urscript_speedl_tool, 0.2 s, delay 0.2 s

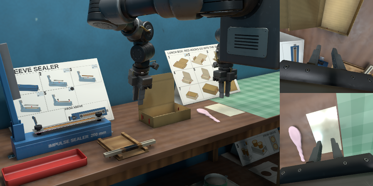R 386 424 1442, 0 100 0, 86 0 51, 27. L -22 375 1249, -12 97 20, 51 24 -83, 32. Base. Camera 498, -1 27 96, 100 4 0

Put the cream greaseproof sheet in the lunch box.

speedl(in_tool([0.001, 0.000, 0.095, 0.00, 0.00, 0.00]), a=5) # right
rq_move(193) # right
speedl(in_tool([0.000, 0.000, 0.000, 0.00, 0.00, 0.00]), a=5) # left
rq_move(182) # left
set_base([0.000, 0.000, 0.00])
